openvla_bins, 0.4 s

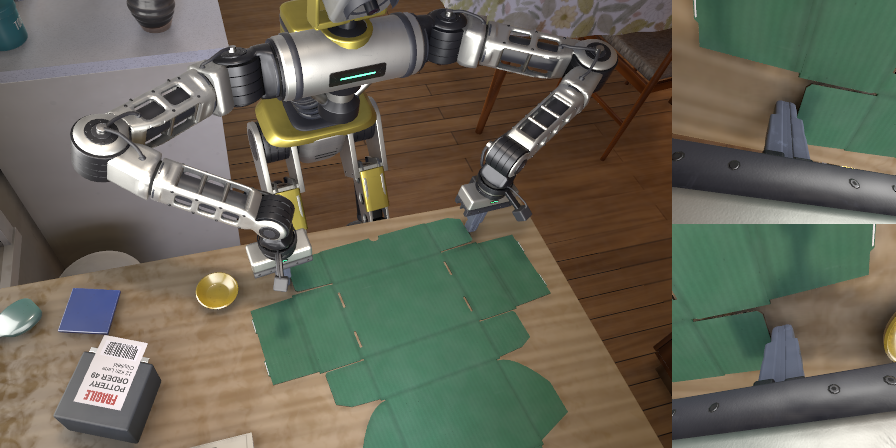R -102 108 1078, 0 57 82, -94 29 -20, 0. L 293 2 1185, -12 61 78, -93 21 -30, 0. Base. Camera 952, 6 -59 -81

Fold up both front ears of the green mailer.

135 124 127 131 132 125 0 122 128 123 126 124 131 0 128 128 128
